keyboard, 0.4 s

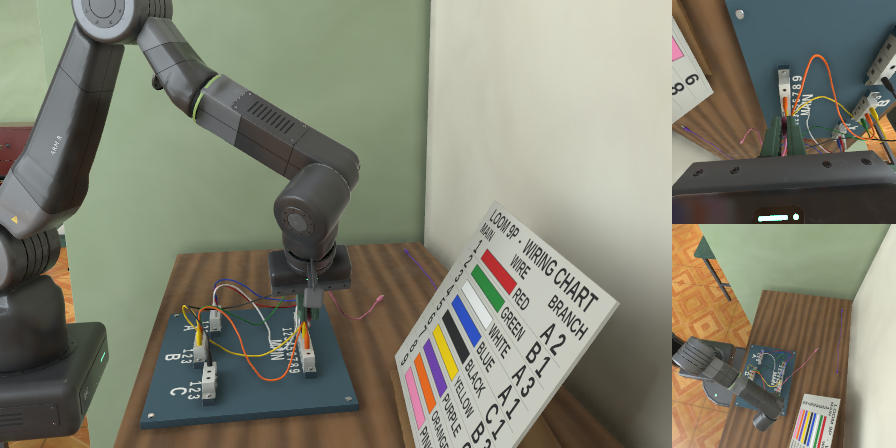R -44 364 881, -5 85 52, -98 4 -17, 7. Base. Camera 479, 0 25 97, 100 1 0

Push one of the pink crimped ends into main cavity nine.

> a1 f36 s2 i2 e1 j2 x7
